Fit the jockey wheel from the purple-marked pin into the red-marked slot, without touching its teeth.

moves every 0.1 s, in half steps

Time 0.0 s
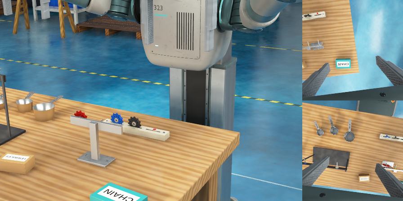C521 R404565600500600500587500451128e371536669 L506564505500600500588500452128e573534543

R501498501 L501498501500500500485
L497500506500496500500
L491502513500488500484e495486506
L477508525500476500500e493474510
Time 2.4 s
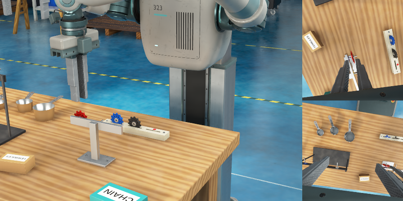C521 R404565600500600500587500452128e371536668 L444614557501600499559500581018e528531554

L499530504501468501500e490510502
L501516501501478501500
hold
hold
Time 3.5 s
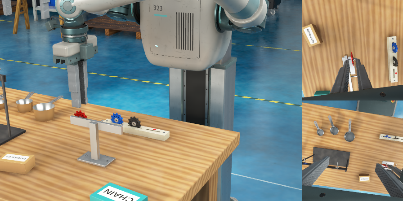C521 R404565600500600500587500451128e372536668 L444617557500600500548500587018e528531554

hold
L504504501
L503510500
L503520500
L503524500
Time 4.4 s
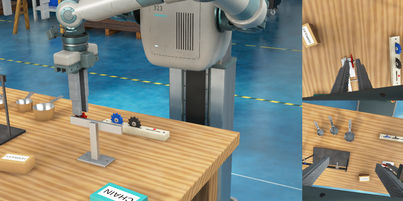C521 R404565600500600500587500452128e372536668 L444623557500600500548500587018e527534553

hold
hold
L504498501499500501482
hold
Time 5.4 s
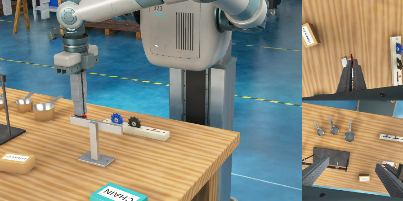C521 R404565600500600500587500451128e372536668 L444623557500600500548501587004e527534553

L511496515
L514496521
L517496523
L521498530
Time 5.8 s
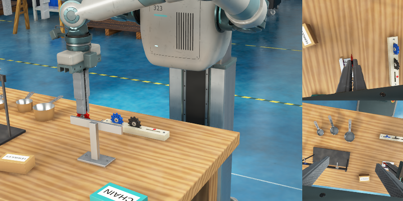C521 R404565600500600500587500452128e372536668 L446623560500600499548501587004e528533553

L528500534
L548502539
L568504544
L593508544e559478486
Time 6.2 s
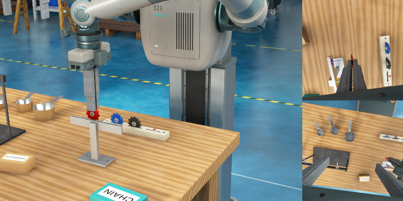C521 R404565601500600500587500451128e372536668 L453624567499600499548501587004e534530552

L607512546e569478484
L615514543e574482484
L617516542e576488485
L612518537e572494487
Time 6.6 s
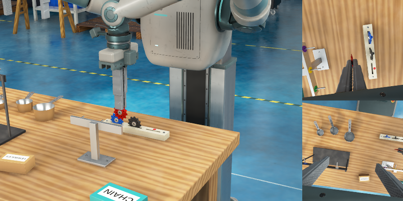C521 R404565600500600500587500452128e371536669 L472626575499600499548502587004e547525550

L605522534e566498487
L590524529e555504488
L576526523e542508490
L550530516501500499500e522516491
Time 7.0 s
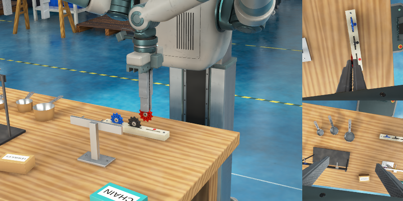C521 R404565600500600500587500452128e371536669 L489631580499600499548501587004e558525548

L527532509e504520490
L511528502501500499500e494518492
L504518501e495514493
L503508503
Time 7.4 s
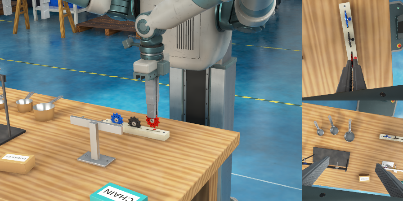C521 R404565600500600500587500452128e371536668 L492636581500600500548500587004e559527546

L503502503
hold
hold
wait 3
L500500500
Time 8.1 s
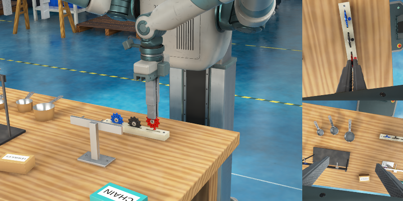C521 R404565600500600500587500451128e371536668 L493636581500600500548500587004e559528546

hold
hold
hold
L503502503
L503506503
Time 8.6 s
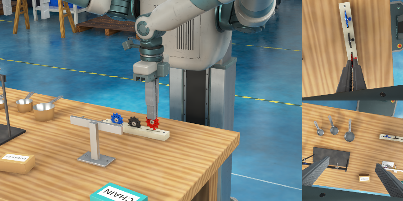C521 R404565600500600500587500451128e371536668 L492637581500600500548500587004e558528546

L503510503
L501512501
L501512501
L501512501
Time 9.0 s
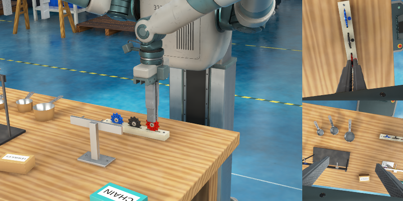C521 R404565600500600500587500451128e371536668 L492639581500600500549500587004e557530546

L501512501
L501510501
hold
hold
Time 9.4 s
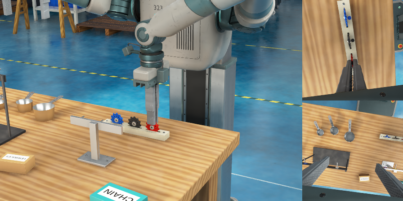C521 R404565600500600500587500452128e371536668 L492641581500600500548500587004e557531545

hold
L504498501500500500514
hold
hold
hold
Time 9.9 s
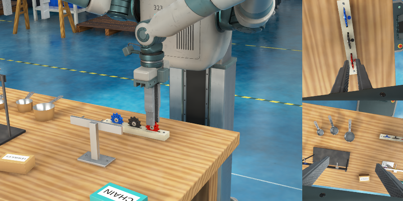C521 R404565600500600500587500452128e371536668 L492641581500600500548500587018e557531545

L501496501499500501517
L501486501
L501470501500500500540
L501440501500500500540e518466513
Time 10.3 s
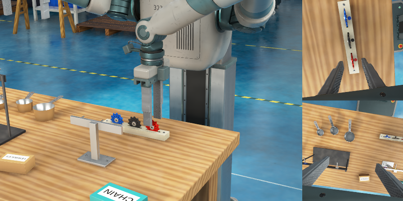C521 R404565600500600500587500451128e371536668 L492639581500600500549500587065e558530546

L501416501500500500540e528452520
L501408501500500500540e531450523
L503416503500500500540e529460519
L501436501500500500517e520472513
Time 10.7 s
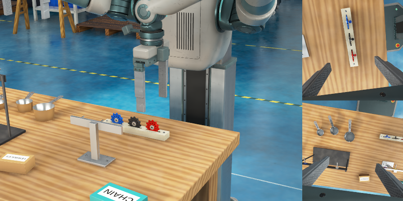C521 R404565601500600500587500451128e371536669 L492626581500600500548500588120e563521549

L503456500
L501478501
hold
hold
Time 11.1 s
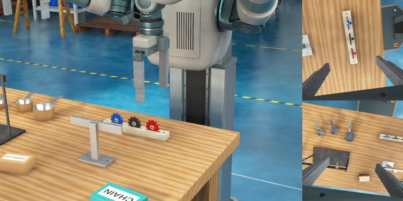C521 R404565600500600500587500451128e371536668 L492619581500600500548500588128e565518551

hold
hold
hold
hold
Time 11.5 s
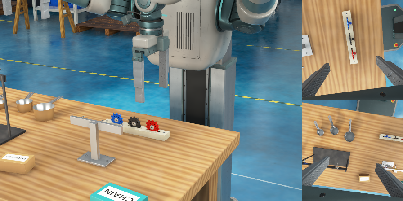C521 R404565600500600500587500452128e371536668 L492619581500600500548500588128e565518551

hold
hold
hold
hold
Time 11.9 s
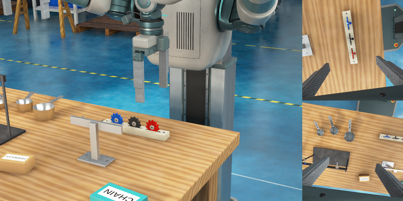C521 R404565600500600500587500452128e371536668 L492619581500600500548500588128e565518551

done
